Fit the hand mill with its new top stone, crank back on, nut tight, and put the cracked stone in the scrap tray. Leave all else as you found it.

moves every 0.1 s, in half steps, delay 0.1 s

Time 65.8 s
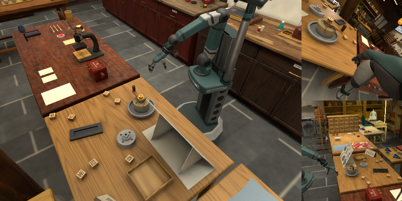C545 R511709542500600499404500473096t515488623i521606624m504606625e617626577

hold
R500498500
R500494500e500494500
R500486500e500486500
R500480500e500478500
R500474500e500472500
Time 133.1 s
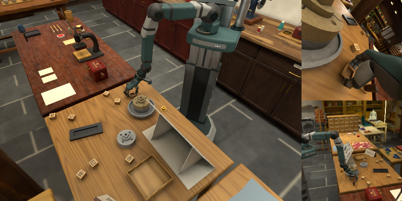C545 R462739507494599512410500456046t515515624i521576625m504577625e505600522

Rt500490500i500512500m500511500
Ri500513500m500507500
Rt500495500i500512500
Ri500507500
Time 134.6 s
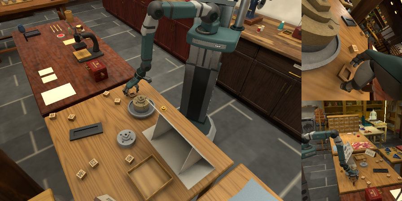C545 R462733507494599512410500456064t515507624i521586625m504586625e506592522

R507396493497500506500
R516402485492500512500t501495500i500505500m500505500
R530428473487502520500
R540452463481500526500
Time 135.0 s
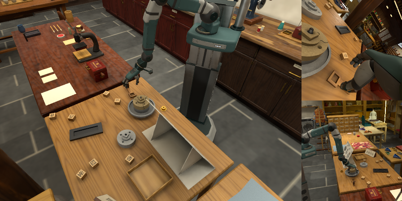C545 R464712505488599508410492457069t515505624i521589625m504588625e512575521

R546468453480496530500t500499500
R553472446478492529500
R563476433481488518500
R569480422486486503500
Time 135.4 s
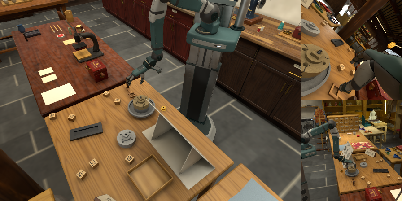C545 R473705495469595494415469457074t515502624i521591625m504591625e515575514

R564486423495484487500
R554494430503486476500
R538500448506490476500
R523502467505494483500
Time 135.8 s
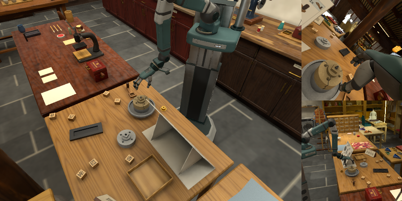C545 R486702480479597489417476449073t515502624i521591625m504591625e523569506

R511500483504498490500
R505498491501498496500
hold
R501500499
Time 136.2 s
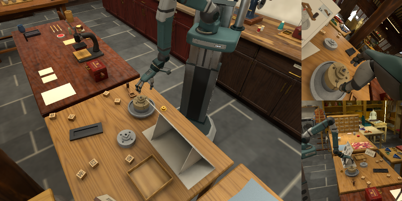C545 R488703477485598491417482447073t515502624i521591625m504591625e524568505

hold
hold
hold
R491510492503500494500t500503500i500497500m500499500
R481522485507500490500t500508500i500494500m500497500
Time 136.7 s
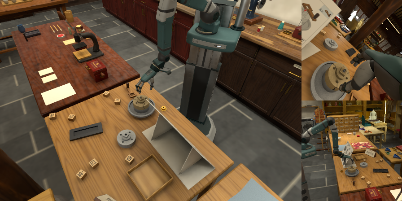C545 R487703476486599491417484447073t515503624i521590625m504591625e524568504

R471532478509500484500t500503500i500497500m500498500
R465538476512500481500i500501500
R471536481509500484500t500498500i500502500
R481534488507500490500
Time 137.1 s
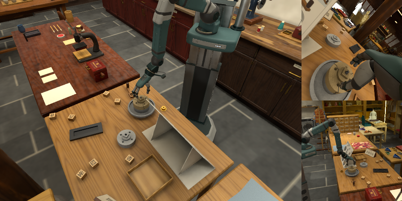C545 R482711472498600499416498446067t515506624i521588625m504589625e522573503

R491530495
R497530497
R500528500
R500526500
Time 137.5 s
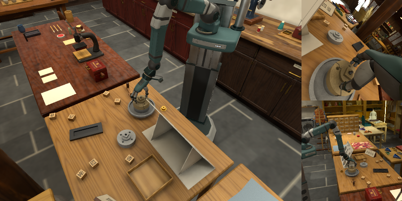C545 R481717472500600500416500446068t515506624i521588625m504589625e520579501

R500516500
hold
Rm500500501
Rt500505500i500494500m500495501
hold
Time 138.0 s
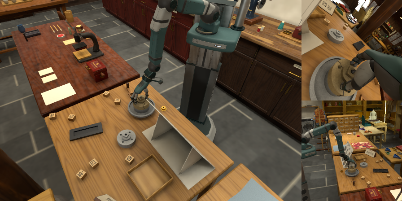C545 R481719471500600500416500446068t515505624i521588625m504588625e519581501

Ri500494500m500495500
Rt500505500i500495500m500495500
Ri500495500m500495500
Rt500505500i500495500m500495500
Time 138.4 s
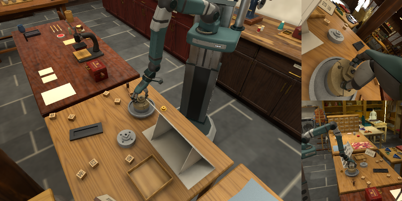C545 R481719471500600500416500446058t515510624i521580625m504584625e519581501

Ri500495500m500495500
Rt500505500i500495500m500495500
Ri500501500m500495500
Rt499500500i500501500m500495500
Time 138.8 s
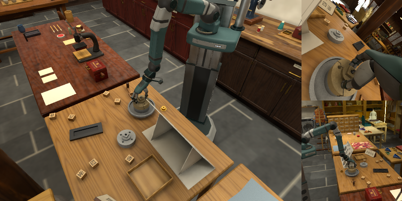C545 R480719471500600500416500446052t515512624i521576625m504580625e519580501

Rm500495500
Rt500499500m500495500
Rm500498500
R501504501t501513499i500493499m500497499
Rt502527495i500484497m500493498
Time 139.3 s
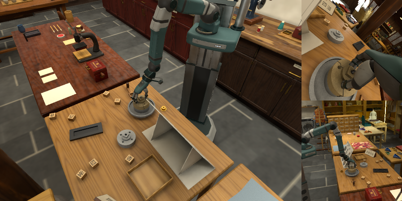C545 R480719471500600500416500446050t515511624i521577625m504576625e519581501

Rt503537491i499479495m500489497
Rt502533492i499479495
Rt502534491i499477494m501486496
hold
Rm501487497
hold
R500502500
R500490500
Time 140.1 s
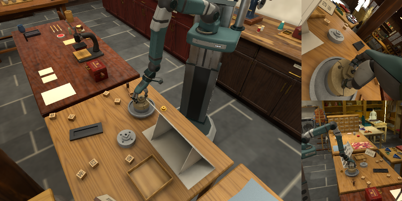C545 R481719471500600500416500446045t516515624i521575625m504575625e519580501

R500472500
R500448500
R500426500
R500404500
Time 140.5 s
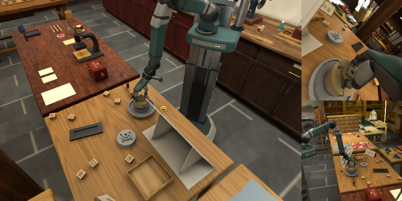C545 R481711472500600500416500446045t515515624i521574625m504575626e522573503

R494400497
R477418484
R459446470
R455470466
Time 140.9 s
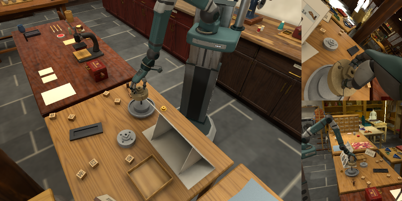C545 R476695468500600500416500446045t515515624i521574625m504575626e528562506

R464486474
R481492488
hold
hold
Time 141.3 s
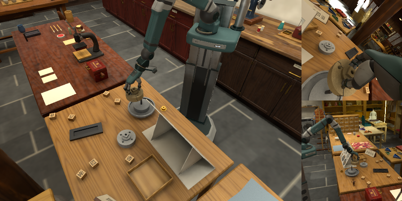C545 R471694465500600500416500446045t515515624i521574625m504575626e527563506

B501500500
B508500500
B521500500
B535500500
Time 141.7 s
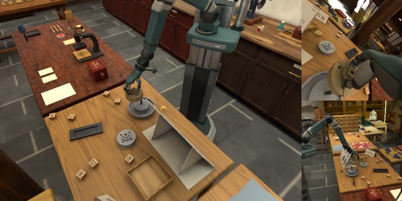C545 R470693463500600499416499446045t515515624i521574625m504575626e526563503

B548500500
B557500499
B562500499
B562500499
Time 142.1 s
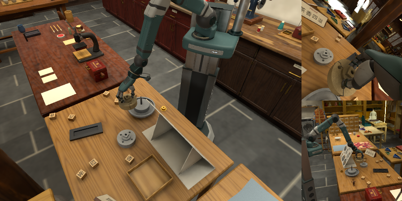C545 R459694442500600500416500446045t515515624i521574625m504575626e515563483

B558500499
B550500499
B539500500
B525500500
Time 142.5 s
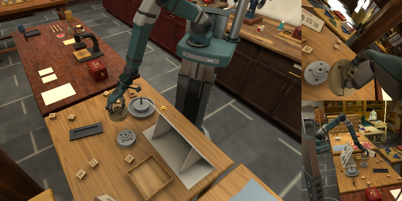C545 R449694423500600500416500446045t515515624i521574625m504575626e505563464

hold
hold
hold
hold
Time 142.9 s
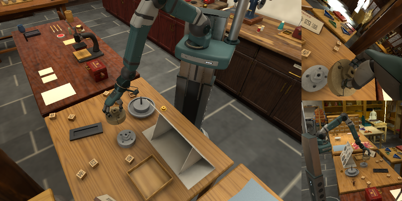C545 R448694422500600500416500446045t515515624i521574625m504575626e504563462

hold
R512496478500494500500
R526496456501488499500
R542498430501484499500
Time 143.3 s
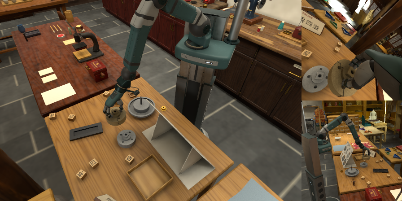C545 R451694417500600500418500443045t515515624i521574625m504575626e505563460

R549500414501480499500
R554502406501478499500
R555500404501480499500
R555500404503480497500
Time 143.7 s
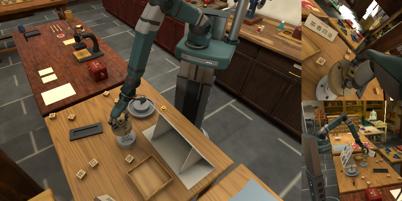C545 R461696399502600502427502431045t515515624i521574625m504575626e511566451

R557500403503480497500
R557502403501480499500
R558504404501480499500t503535491i499479495m501486496
R557508406501482499500
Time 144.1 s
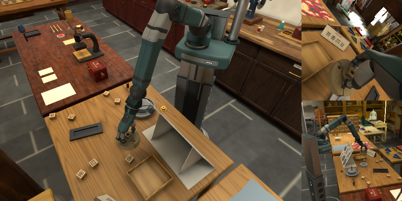C545 R472697379503600504438505422045t515515624i521574625m504575626e517571441

R557516408501482499500
R559530415500482500500
R559542421500484500500
R555552431500486500500
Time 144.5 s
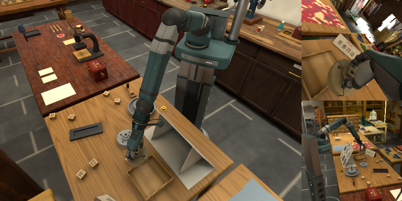C545 R484705361503600506449507414045t515515624i522575625m504575626e522581432

R551556441499488499500
R538546459497492500500
R526530475497494500500
R514510485
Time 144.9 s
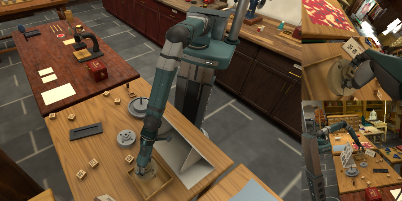C545 R492715351503600506455506411045t515515624i522575625m504575626e526593426

R507502495
hold
hold
hold
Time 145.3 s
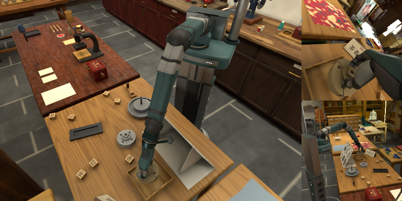C545 R493716351503600505455506411045t515515624i522575625m504575626e526594426

hold
hold
hold
hold
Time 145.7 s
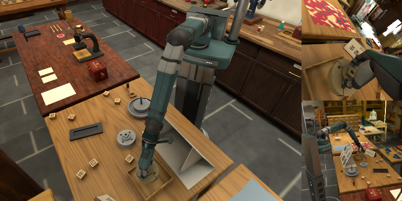C545 R493716351503600505455506411045t515515624i522575625m504575626e526594426

R500492503
hold
hold
hold
R499510501
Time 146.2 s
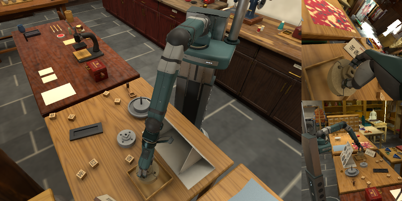C545 R493716351503600505455506411045t515515624i522575625m504575626e526594426

R499528501
R499542501
R499542499500500500500t504534491i498478494m500485495
R500534503
